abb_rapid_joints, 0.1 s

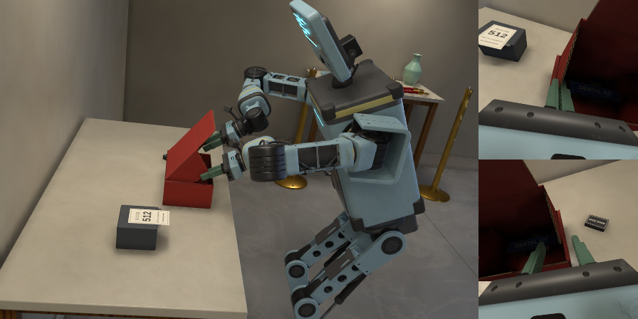R joints 113 37 -104 130 -158 85 99, 521 -117 933, 82 4 -58, 5 -100 0, 52. L joints 115 28 -113 127 -164 95 114, 520 105 919, 88 5 -48, 7 -100 2, 2. Torso joints 407. Base. Camera 558 1504 1627, -9 -91 -41, -99 3 15
T_ROB_R: MoveAbsJ [112.9,37.0,-103.9,130.0,-157.9,85.2,99.4], vmax, fine, tool0;
T_ROB_R: g_MoveTo 51.7;
T_ROB_L: MoveAbsJ [114.9,28.0,-112.9,127.3,-164.3,94.6,114.3], vmax, fine, tool0;
T_ROB_L: g_MoveTo 2.3;
Set_torso [407.5];
Set_base [0.0,0.0,0.0];

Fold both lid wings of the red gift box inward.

T_ROB_R: MoveAbsJ [116.1,37.8,-102.6,135.0,-153.9,85.7,96.8], vmax, fine, tool0;
T_ROB_R: g_MoveTo 72.3;
T_ROB_L: MoveAbsJ [114.9,28.4,-112.8,127.3,-163.8,93.8,114.2], vmax, fine, tool0;
T_ROB_L: g_MoveTo 0.0;
Set_base [-0.1,0.0,0.0];
